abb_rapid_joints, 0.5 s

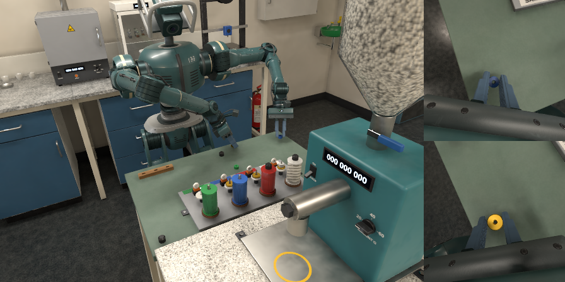R joints 98 -6 -119 108 -121 38 57, 301 165 33, 12 48 -87, 97 -25 0, 29. L joints 98 106 -122 126 -103 42 -8, 341 383 37, 44 -25 -87, -49 -87 0, 19. Torso joints 412. Base. Camera 1327 -368 709, -80 33 -50, 41 91 -5
T_ROB_R: MoveAbsJ [97.9,-5.8,-119.5,108.4,-121.2,37.9,57.3], vmax, fine, tool0;
T_ROB_R: g_MoveTo 28.8;
T_ROB_L: MoveAbsJ [97.8,105.6,-122.3,126.4,-103.1,41.8,-7.6], vmax, fine, tool0;
T_ROB_L: g_MoveTo 18.6;
Set_torso [411.7];
Set_base [0.0,0.0,0.0];

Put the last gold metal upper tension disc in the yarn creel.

T_ROB_R: MoveAbsJ [108.1,9.0,-120.3,113.6,-109.2,34.9,49.2], vmax, fine, tool0;
T_ROB_R: g_MoveTo 0.5;
T_ROB_L: MoveAbsJ [103.3,83.8,-118.4,131.0,-111.0,49.6,23.8], vmax, fine, tool0;
T_ROB_L: g_MoveTo 0.0;
Set_torso [409.4];
Set_base [-0.2,0.0,0.0];
